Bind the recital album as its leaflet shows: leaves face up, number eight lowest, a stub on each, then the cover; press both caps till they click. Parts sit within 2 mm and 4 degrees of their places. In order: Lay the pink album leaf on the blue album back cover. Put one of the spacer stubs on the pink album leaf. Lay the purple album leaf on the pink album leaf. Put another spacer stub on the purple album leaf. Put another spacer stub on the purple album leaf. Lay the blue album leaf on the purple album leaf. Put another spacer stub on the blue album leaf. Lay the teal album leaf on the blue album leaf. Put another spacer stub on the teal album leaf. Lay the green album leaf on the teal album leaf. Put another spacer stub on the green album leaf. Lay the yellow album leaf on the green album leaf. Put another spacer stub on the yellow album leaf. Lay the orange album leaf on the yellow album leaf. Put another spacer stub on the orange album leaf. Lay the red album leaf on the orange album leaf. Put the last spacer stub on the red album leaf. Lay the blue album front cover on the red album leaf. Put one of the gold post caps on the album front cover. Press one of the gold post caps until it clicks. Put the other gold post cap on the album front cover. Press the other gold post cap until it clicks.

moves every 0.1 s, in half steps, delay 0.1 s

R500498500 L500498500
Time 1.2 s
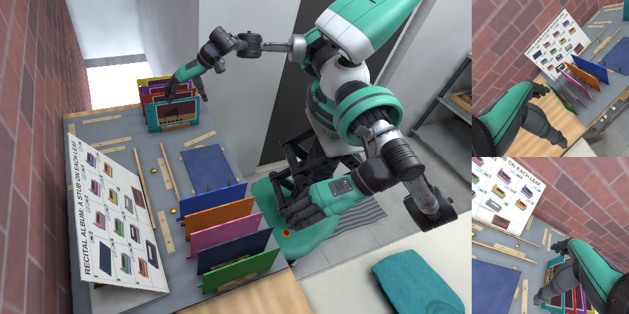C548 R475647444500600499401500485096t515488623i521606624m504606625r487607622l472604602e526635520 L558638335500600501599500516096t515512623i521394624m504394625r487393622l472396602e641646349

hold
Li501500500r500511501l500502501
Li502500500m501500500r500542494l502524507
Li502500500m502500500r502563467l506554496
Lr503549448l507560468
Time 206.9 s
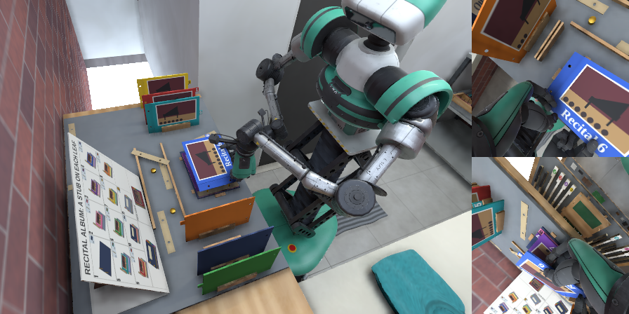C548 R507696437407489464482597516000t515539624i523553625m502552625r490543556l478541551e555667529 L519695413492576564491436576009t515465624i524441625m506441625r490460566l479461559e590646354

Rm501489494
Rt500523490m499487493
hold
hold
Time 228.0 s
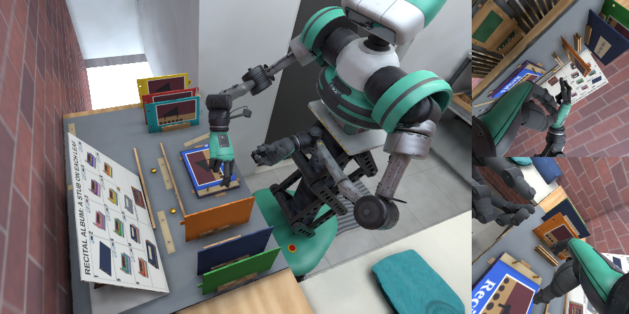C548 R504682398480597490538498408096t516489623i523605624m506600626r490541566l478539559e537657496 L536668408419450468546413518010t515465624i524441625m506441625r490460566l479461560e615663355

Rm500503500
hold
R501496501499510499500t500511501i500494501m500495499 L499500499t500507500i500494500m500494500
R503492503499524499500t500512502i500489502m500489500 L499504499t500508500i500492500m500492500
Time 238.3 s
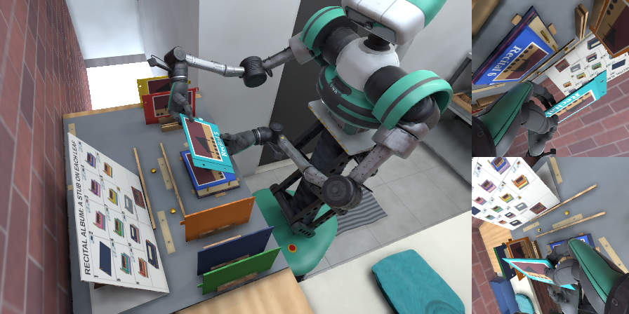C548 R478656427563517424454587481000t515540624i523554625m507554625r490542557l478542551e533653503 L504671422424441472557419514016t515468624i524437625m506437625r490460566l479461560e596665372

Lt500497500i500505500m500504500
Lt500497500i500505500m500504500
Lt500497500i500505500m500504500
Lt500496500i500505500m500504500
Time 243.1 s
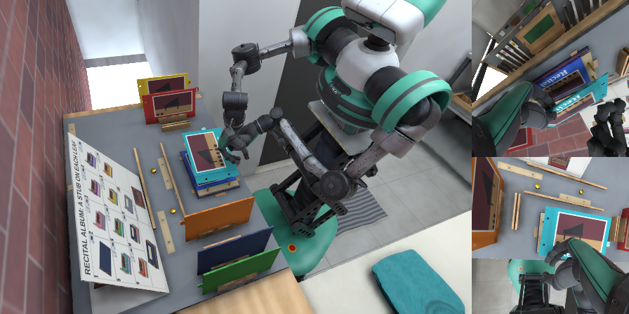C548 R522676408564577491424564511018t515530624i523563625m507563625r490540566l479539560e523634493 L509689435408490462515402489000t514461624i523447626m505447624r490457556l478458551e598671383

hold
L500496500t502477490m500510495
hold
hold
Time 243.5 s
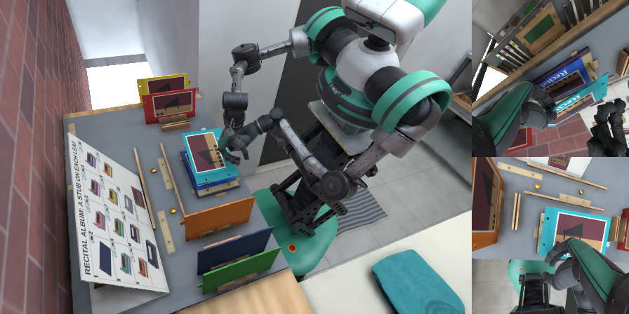C548 R522676408564577491424564511018t515530624i523563625m507563625r490540566l479539560e523634493 L509689435408490462515402489000t514460624i523447626m505447624r490457556l478458551e598671383

hold
R501516499t500502500i500498500m500499500 L500506500501498499500
R501534499t501507498i500497499m500498499r500500499l500500499 L501516501501496499500
R501540499t500502500i500498500m500499500r499500500l501500500 L501520501501494499500
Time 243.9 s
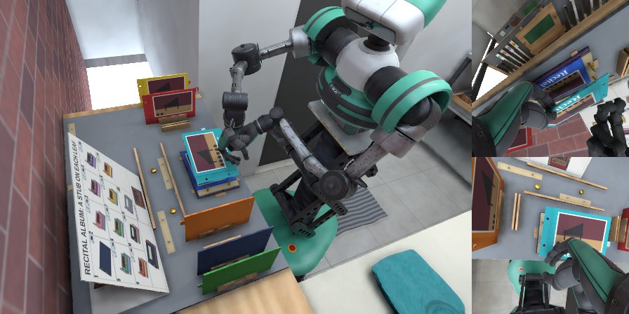C548 R522678408563577491424564511017t515531624i523563625m506563625r490540566l479539560e524635493 L508689435408491461515402488000t514460624i523447626m505447625r490457556l478458551e598671383

R501534499t500503500i500498500m500499500 L501516501
R501520499t501510497i499495499m499495499r500500498l500501498 L501508501501498499500
Rt500499500i501500500m500500501r501500500l499500500
Rt500506498i500496499m500497499r500500499l500500499 L500498500
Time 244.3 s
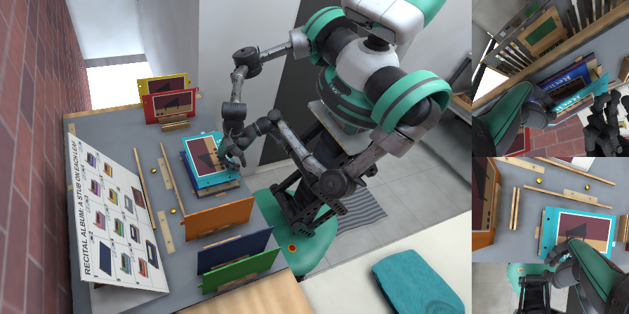C548 R522685408564577491424564511007t515537623i523559625m506560624r490540565l479539559e525638493 L509693435409492458514402488000t514460624i523447626m505447625r490457556l478458551e598672385

Rt499495502i501501501m500500501r500500501l501500501
Rt500502500i499499500m500498500
Rt500495502i500502501m500501501r500500501l500500501
R500498500
hold
R500500500
R500512500 L500506500
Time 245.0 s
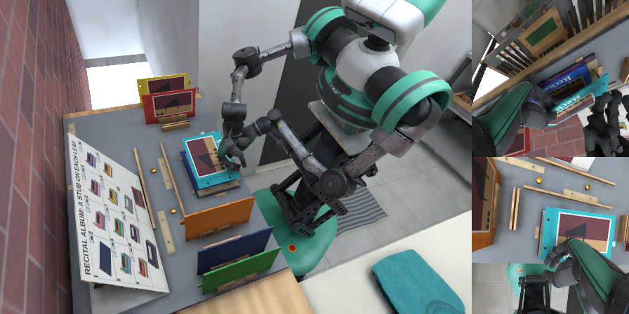C548 R522685408564577491424564511010t515535625i524559626m506559625r490540566l478539560e525638493 L509693435409492458514402488000t514460624i523447626m505447625r490457556l478458551e598672385

R500526500 L500512500
R500532500 L501514501
R500530500 L501510501
R500518500 L501504499
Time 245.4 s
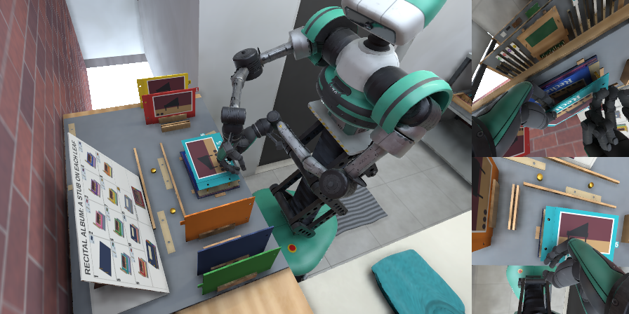C548 R522690407564577491424564511010t515534625i524559626m506559625r490540566l478539560e526640493 L509696435409492458514402488000t514460624i523447626m505447625r490457556l478458551e599672386

hold
hold
hold
L500498500
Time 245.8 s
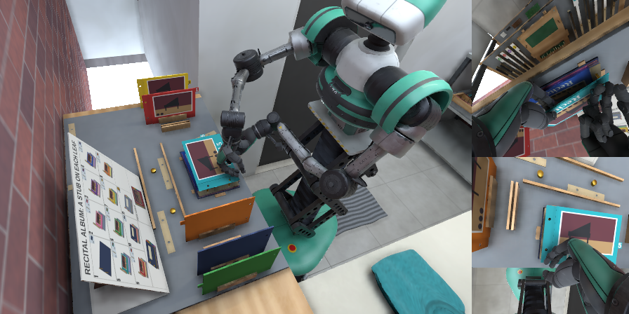C548 R522693407564577491424564511010t515534625i524559626m506559625r490540566l478539560e526641493 L509697435409492458514402488000t514460624i523447626m505447625r490457556l478458551e599672385

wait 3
R500504500 Lt500488496i499507498m500505498
R501508501 L500496500501502499500t500499500i500501500m500501500
R503510500 L500498503502502484500t500501500i500499500m500499500
R500508500 L501500507502504470500t500501499i500499499m500498499
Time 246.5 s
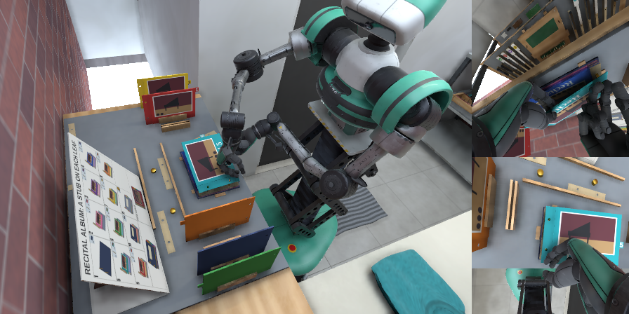C548 R522694408564577491424564511010t515534625i524559626m506559625r490540566l478539560e526641493 L509697435409494459512402487001t514462624i523446626m505446625r490457556l478458551e599672385

L501500513504508455500t500501499i499498499m500498499
L500504517504508444500t500502500i499498500m500497500
L499508528510506446500t500503500i499496500m500497500
L499510540514502456500t500502500e464480540
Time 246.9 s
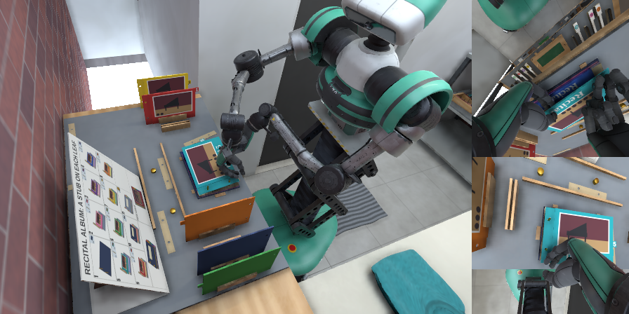C548 R522695407563577491424564511010t515534625i524559626m506559625r490540566l478539560e527642493 L509699438411527464477404484006t514464624i522443626m505443625r490457556l478458551e595671389

R503494500 L499512551511500471500e457472533
R500488500 L503510558506500483500i501500500e457470527
R496464501 L514504561i500501500e464474523
R490438501 L526488559503500497500i500499500r500501502l500501501e469474516
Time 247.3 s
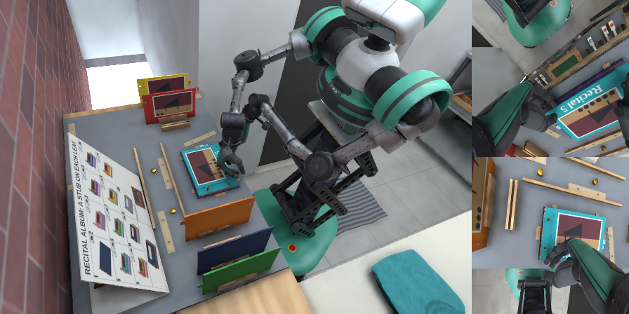C548 R522693408564577491424564511010t515534625i524559626m506559625r490540566l478539560e527641493 L510703450418546467459411478009t514465624i522441626m505441624r490457556l478458551e586665396

R474420505 L535454533t500501501i501499500m500499501r500501504l501502503e466466491
R462414509 L537424506t501501501m501499501l501502506e462456469
R463430508 L531426495r500501506e467458468
R476454504 L523444492m501499500r500500504e475468477
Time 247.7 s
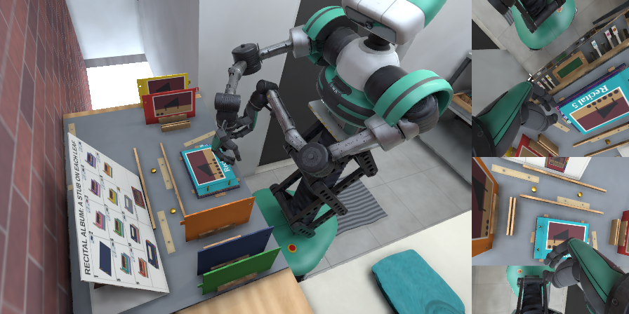C548 R516677409563577491424564511010t515534625i524559626m506559625r490540566l478539560e524634493 L517692456418547467459412478011t515466624i523440626m506440625r490458560l479461556e578657395

R489476503 L513468496r500499503l500500502e486484488
R496490501 Lr500500502l500500502
hold
hold
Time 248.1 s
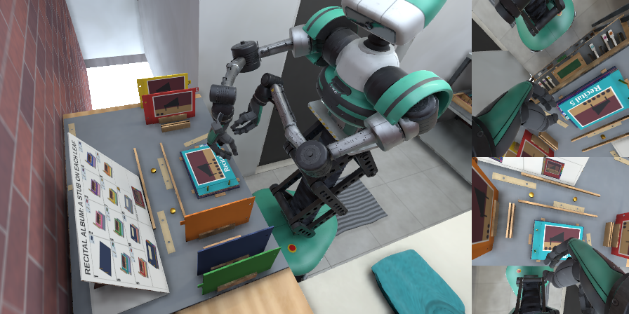C548 R513673409564577491424564511010t515534625i524559626m506559625r490540566l478539560e523632493 L519687455418547467458412477012t515466625i523440626m506440625r490459564l479461559e574653392

Lr500501501
hold
Lr500501501
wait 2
Rt499495501i500507502m500497498
Rt500481502i499522503m499487485
Rt500468502i496534501m499483467
Rt501464498i494535496m500489458
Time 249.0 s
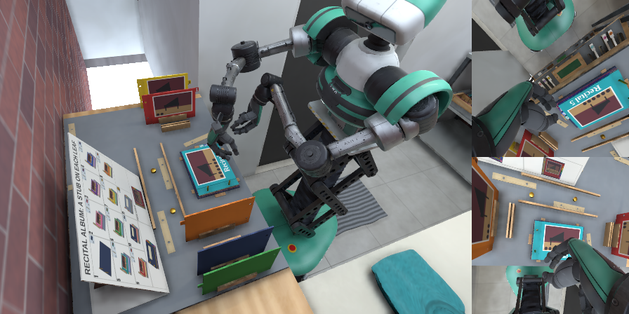C548 R513673409564577491424564511019t515528626i524569628m506553620r490540566l478539560e523632493 L519687455418547467458412477012t515466625i523440626m506440625r490460566l479461559e574653392

Rt500472496i493524495m501499468
Rm501502484
hold
hold
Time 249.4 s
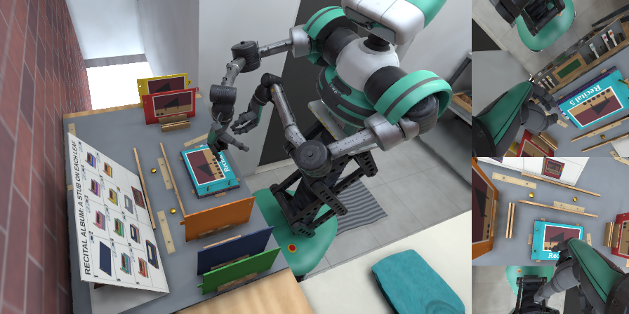C548 R513673409564577491424564511068t515490624i516603625m506544576r490540566l478539560e523632493 L519687455418547467458412477012t515466625i523440626m506440625r490460566l479461559e574653392

R493494507492488497500t500503501i499497501 L502498496
R485492517483474494500t500509501i499491501 L504498490e497492486
R478490526473460492500t500514501i500488501 L505498487e495488477
R472490532468450492500t500512499i500488497 L506498483e498490474
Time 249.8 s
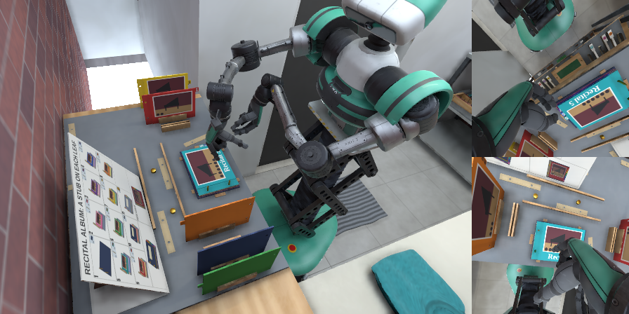C548 R512672411566575493425566500064t515492624i515600625m506544574r490540566l478539560e522632496 L520687454418547467458412477012t515466625i523440626m506440625r490460566l479461559e574652391

R469494538463446494500t500510494i500489490 L508502479500502500500
R469498540462444498500t500510487i501488483 L508500476
R471506542462444501500t501511484i501490486 L510500473501500501500
R471510542462446503500t501509488i501490493 L512500469
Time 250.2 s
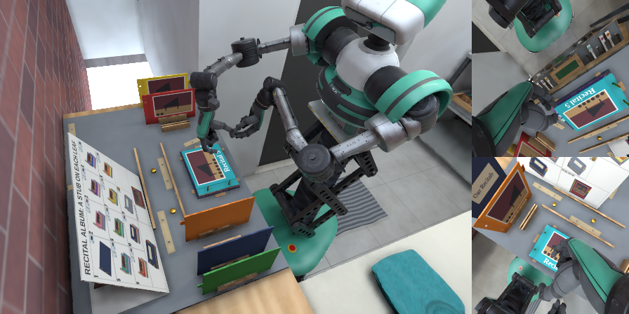C548 R506671419570571501437563455038t515509618i515581615m506544574r490540566l478539560e523635506 L521688450418547468458412478012t515466625i523440626m506440625r490460566l479461559e574651385

R472514546463446508500t501510494i500497498 L512500466
R473516548463446510500t500503498i501496499e509512533 L511500465501500501500
R476518548464446515500t500504500i500497500 L511500465
R476522550466444519500 L512498463
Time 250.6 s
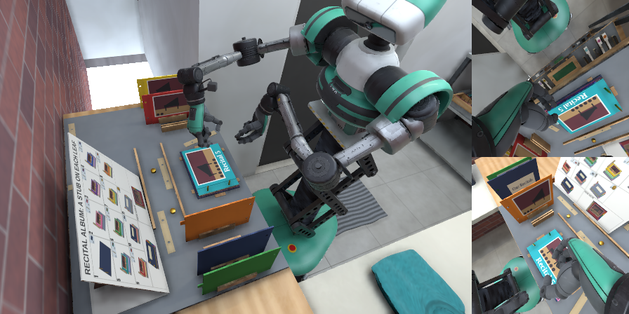C548 R499674429564576509461542418023t516520606i517573607m506544574r490540566l478539560e525638513 L524688443417547469459412477012t515466625i523440626m506440625r490460566l479461559e577651378

R478524552467444520500t501503500 L514496465
R480528552468444522500t500501499i500497499m500500499 L512496466
R480530552471444525500i500500499m500500499 L512496469499500499500
R480532555474446528500i500501500m500500501 L512494472
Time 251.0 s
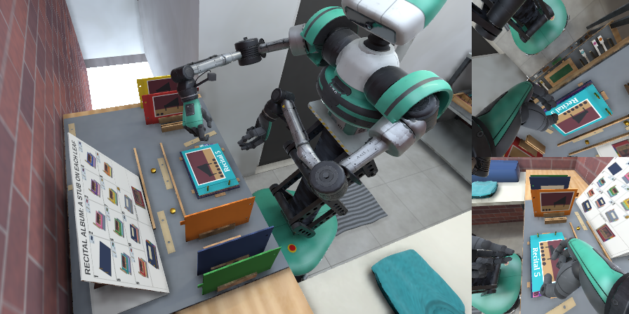C548 R493681440547588512496516401019t517523606i517570608m506544574r490540566l478539560e527640518 L526688435417546469459412476012t515466625i523440626m506440625r490460566l479461559e581651370

R483536558475446529500m500500501 L510494476497498500500
R485540559475446532500t501501501 L510496479
R486546558477448533500 L510496485
R486548555481452532500 L507496487499500499500
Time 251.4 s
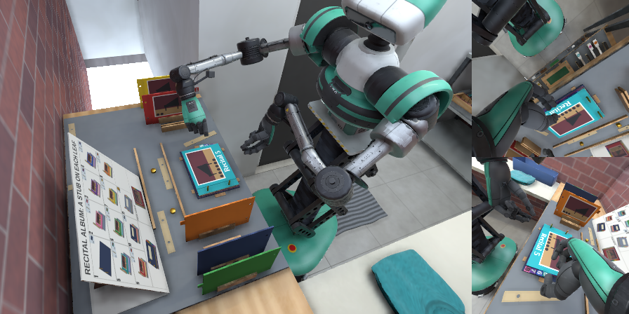C548 R488689453522597508534500406019t516523606i517571608m506543575r490540566l478539560e530642524 L529687430417546468459412477012t515466625i523440626m506440625r490460566l479461559e583650365

R491548542487462527500 L506496492
R494542528493476518500 L504496493
R498524513497488508500
hold
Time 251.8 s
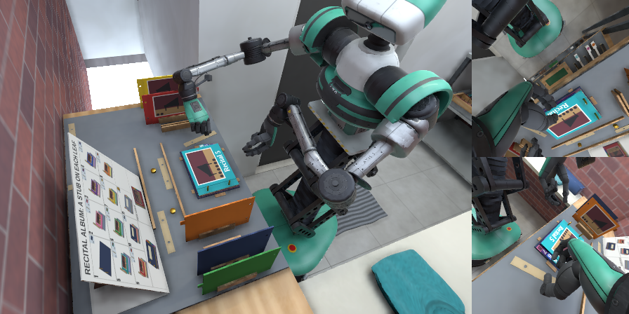C548 R485700462501600500559500419019t517524607i517571608m506543575r490540566l478539560e533645529 L530687428418547468459412478012t515466625i523440626m506440625r490460566l479461559e585650363

R500498500
hold
hold
hold
R500518500e499502496
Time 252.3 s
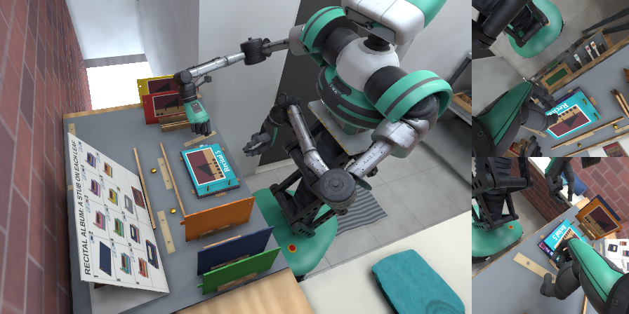C548 R485701462500600500560500420019t517524607i517571608m506543575r490540566l478539560e533645529 L530687427418547468459412478012t515466625i523440626m506440625r490460566l479461559e585650363

R497538500
R496542501
R497538503
R499530501
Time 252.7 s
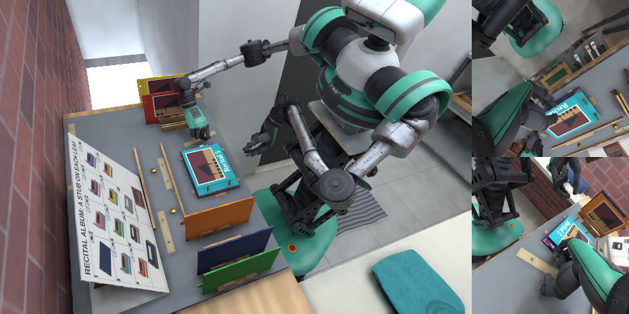C548 R484709462500600500560500420019t517524607i517571608m506543575r490540566l478539560e533646527 L530687427418547468459412478012t515466625i523440626m506440625r490460566l479461559e585650363

R500520500
R501510499
hold
hold
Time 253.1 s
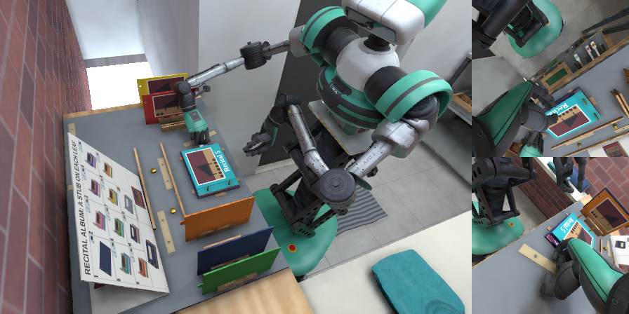C548 R484712463500600500560500420019t517523607i517570607m506543575r490540566l478539560e533647525 L530687427418547468459412478012t515466625i523440626m506440625r490460566l479461559e584650363

hold
Rt499500500
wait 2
Rt500505500i500496501
hold
Ri500496501
Ri500495500
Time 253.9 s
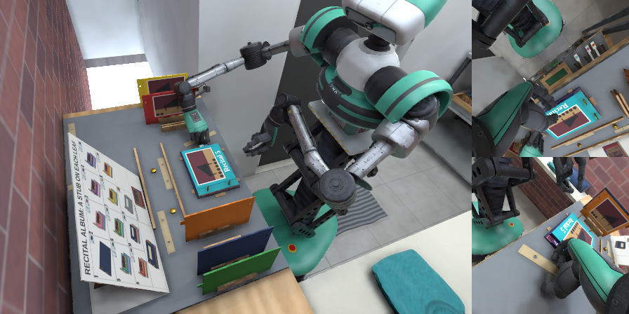C548 R484712462500600500560500420014t517527606i517568607m506543575r490540566l478539560e533647525 L530687427418547468459412478012t515466625i523440626m506440625r490460566l479461559e585650363

Rt500502500
Ri500495500
Rt500503500i500496501
Ri500496501
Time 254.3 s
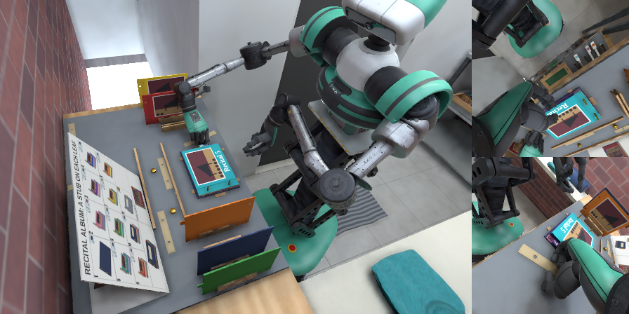C548 R484713462500600500560500420010t517529606i518564607m506543575r490540566l478539560e533647525 L530687427418547468459412478012t515466625i523440626m506440625r490460566l479461559e585650363

Rt500503500i500496500
Rt500501499i500499499m500500499
Rt501504498i501496498m500500497r500501498l501500498
Rt501507497i501493497r500500497
Rm500500497r500500497l501500497
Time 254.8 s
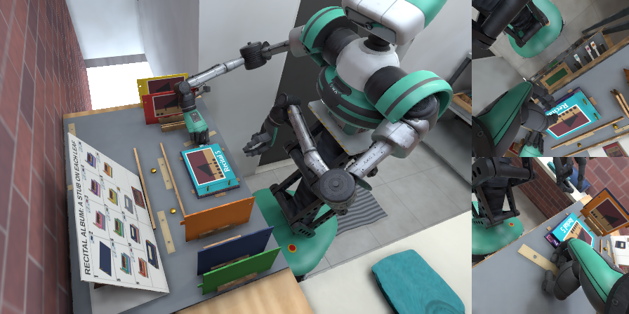C548 R484713462500600500560500420008t517530606i518563607m506543572r490541565l479539558e533647525 L530687427418547468459412478012t515466625i523440626m506440625r490460566l479461559e585650363

Ri501492497m500500497r500500497
Rt501507497m500500497r500500497l501500498
Rm500500497r500500497l500500498
R500502503500502500500
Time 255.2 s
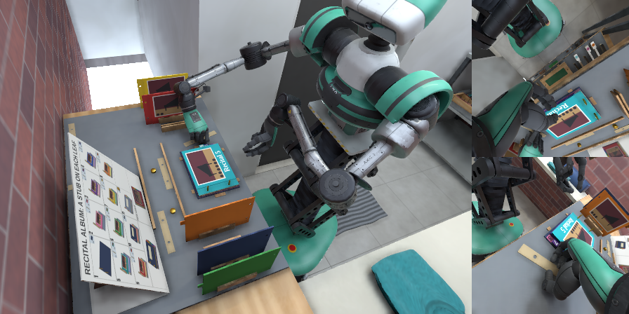C548 R484712462500600500560500420008t517530606i518563607m506544569r490540561l479539556e533647525 L530687427418547468459412478012t515466625i523440626m506440625r490460566l479461559e585650363

Rm500500497r500501497l500500498
hold
R501500501m500500497r500501498l500501498 L499502496507494502500
R501494501 L497506491517486506500
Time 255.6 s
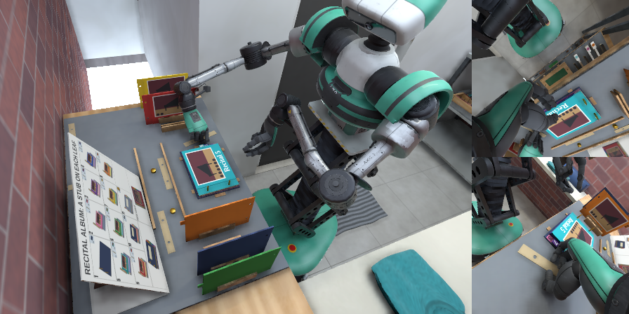C548 R484712462500600500560500420008t517530606i518563607m506544565r490541558l479539553e533647525 L530687427418547468459412477012t515466625i523440626m506440625r490460566l479461559e585650363

R501488501m500501498r499501498l500501499 L499512484528478512500
R500482500 L502516479539470518500
R500480500 L505518470546464519500
R501480501r500502499l500501499 L506514466548462521500
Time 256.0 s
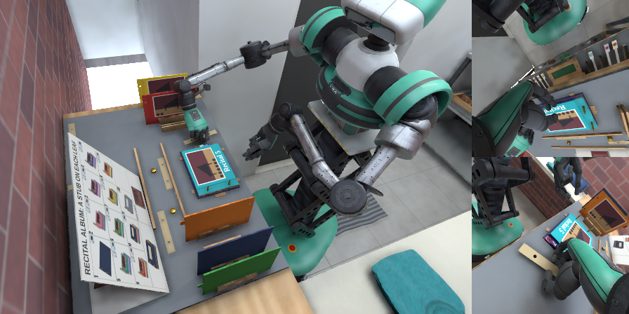C548 R484710463500600500560500420009t518530607i518563608m506545563r490542556l478541552e533647526 L530690423420547463475417450012t515466625i523440626m506439625r490460566l479461559e593653358

R501480499 L508512462549462522500
R502480496 L511512459548462521500
R502480490 L512508458548462521500
R503478483 L514506456548460521500
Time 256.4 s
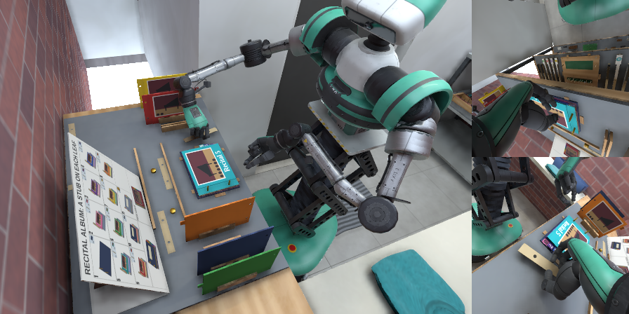C548 R484706462500600500560500420009t518530607i518563608m506545563r490543556l478542551e533646527 L532694415425550457506440420012t515466625i523440626m506439625r490460566l479461559e611656349

R505480473 L514504454548460521500
R506482466503502500500 L515502452546460519500
R509484461 L517500454545458521500
R511488459501502501500 L517500454545458521500
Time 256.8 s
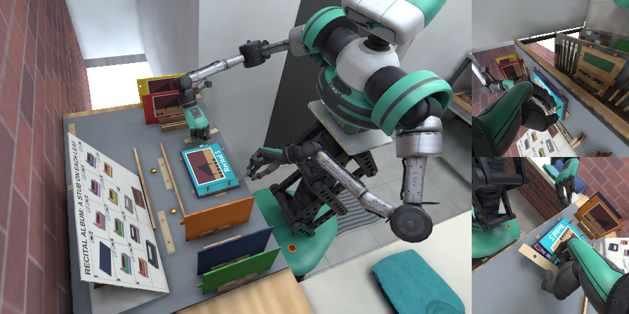C548 R485703456500600501559501419009t518530607i518563608m506545563r490543555l478542551e532646525 L536695405431556454539475411012t515466625i523440626m506439625r490460566l479461559e631654343

R512490458501502501500 L515500455548460521500
R512492458501502501500 L515498455548458521500
R512494458501504501500 L515498452546458519500
R512494458501504501500 L515496452546458519500
